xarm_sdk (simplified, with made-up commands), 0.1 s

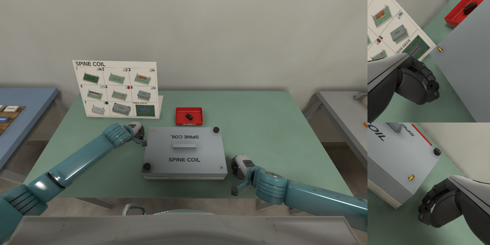R 305 -219 53, 0 0 -100, 100 0 0, 20, tips 15 29 124, 23 64 125, 6 63 125. L 466 212 47, 0 1 -100, -100 1 0, 20, tips 15 -29 124, 24 -64 126, 6 -64 125. Base. Head 0 53. Camera 101 0 668, 60 0 -80, 0 -100 0
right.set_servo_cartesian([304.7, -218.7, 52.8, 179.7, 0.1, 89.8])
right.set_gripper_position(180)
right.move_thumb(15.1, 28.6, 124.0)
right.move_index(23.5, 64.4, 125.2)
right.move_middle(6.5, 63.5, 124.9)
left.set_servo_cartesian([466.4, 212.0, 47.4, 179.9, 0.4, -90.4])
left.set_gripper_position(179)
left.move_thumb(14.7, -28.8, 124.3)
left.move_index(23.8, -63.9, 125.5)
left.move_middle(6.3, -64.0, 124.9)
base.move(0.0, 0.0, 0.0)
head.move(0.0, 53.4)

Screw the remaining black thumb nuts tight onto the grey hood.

right.set_servo_cartesian([304.6, -217.7, 102.8, 180.2, 0.1, 92.3])
right.set_gripper_position(51)
right.move_thumb(16.1, 39.6, 122.0)
right.move_index(23.2, 60.3, 123.6)
right.move_middle(6.3, 58.9, 123.1)
left.set_servo_cartesian([467.4, 211.0, 94.4, 179.9, 0.4, -89.9])
left.set_gripper_position(44)
left.move_thumb(15.7, -40.8, 121.3)
left.move_index(22.8, -55.9, 123.5)
left.move_middle(6.3, -59.0, 122.9)
base.move(0.0, -0.1, 0.0)
